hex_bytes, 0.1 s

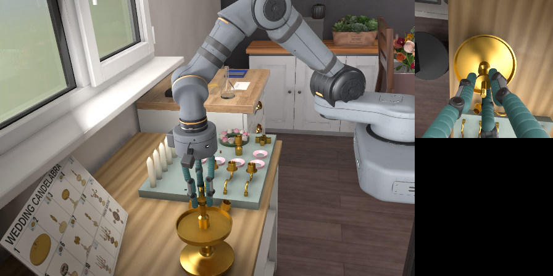R -50 549 794, 2 100 -1, -84 1 -54, 27. Camera 746, -3 43 90, 100 7 0

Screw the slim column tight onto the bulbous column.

8008008008067F0ADDD3E
